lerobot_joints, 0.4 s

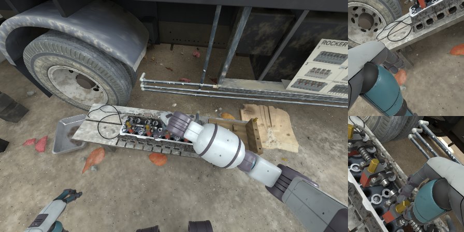R joints 59 29 -52 116 9 -78 45, 631 -9 521, 0 -1 -100, 97 23 0, 0, tips 12 50 152, 36 71 154, 9 56 87. L joints -28 31 25 135 30 -37 10, 282 423 493, 0 0 -100, -100 0 0, 119, tips 21 13 152, 30 -130 154, 6 -130 154. Torso joints 253. Base. Head -6 55. Camera 257 -7 1188, 57 -6 -82, -10 -100 0
{"right_j1.pos": 58.6, "right_j2.pos": 28.9, "right_j3.pos": -52.0, "right_j4.pos": 116.4, "right_j5.pos": 8.7, "right_j6.pos": -78.0, "right_j7.pos": 45.2, "right_grip.pos": 0, "right_thumb_x.pos": 12.5, "right_thumb_y.pos": 49.6, "right_thumb_z.pos": 152.4, "right_index_x.pos": 35.5, "right_index_y.pos": 70.8, "right_index_z.pos": 154.2, "right_middle_x.pos": 8.7, "right_middle_y.pos": 55.9, "right_middle_z.pos": 87.3, "left_j1.pos": -28.4, "left_j2.pos": 30.7, "left_j3.pos": 24.8, "left_j4.pos": 134.9, "left_j5.pos": 30.3, "left_j6.pos": -37.3, "left_j7.pos": 10.0, "left_grip.pos": 100, "left_thumb_x.pos": 21.4, "left_thumb_y.pos": 13.5, "left_thumb_z.pos": 151.9, "left_index_x.pos": 30.0, "left_index_y.pos": -129.6, "left_index_z.pos": 153.6, "left_middle_x.pos": 5.8, "left_middle_y.pos": -130.1, "left_middle_z.pos": 154.5, "t1.pos": 252.5, "forward.pos": 0.0, "left.pos": 0.0, "turn_left.pos": 0.0, "pan.pos": -5.7, "tilt.pos": 55.3}

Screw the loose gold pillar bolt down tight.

{"right_j1.pos": 58.6, "right_j2.pos": 28.9, "right_j3.pos": -52.0, "right_j4.pos": 116.4, "right_j5.pos": 8.7, "right_j6.pos": -78.1, "right_j7.pos": 45.2, "right_grip.pos": 0, "right_thumb_x.pos": 24.6, "right_thumb_y.pos": 54.3, "right_thumb_z.pos": 149.5, "right_index_x.pos": 27.8, "right_index_y.pos": 65.0, "right_index_z.pos": 150.6, "right_middle_x.pos": 8.7, "right_middle_y.pos": 55.8, "right_middle_z.pos": 86.5, "left_j1.pos": -28.4, "left_j2.pos": 30.7, "left_j3.pos": 24.8, "left_j4.pos": 134.9, "left_j5.pos": 30.3, "left_j6.pos": -37.3, "left_j7.pos": 10.0, "left_grip.pos": 100, "left_thumb_x.pos": 21.4, "left_thumb_y.pos": 13.5, "left_thumb_z.pos": 151.9, "left_index_x.pos": 30.0, "left_index_y.pos": -129.6, "left_index_z.pos": 153.6, "left_middle_x.pos": 5.8, "left_middle_y.pos": -130.1, "left_middle_z.pos": 154.5, "t1.pos": 252.5, "forward.pos": 0.0, "left.pos": -0.1, "turn_left.pos": 0.0, "pan.pos": -5.7, "tilt.pos": 55.3}
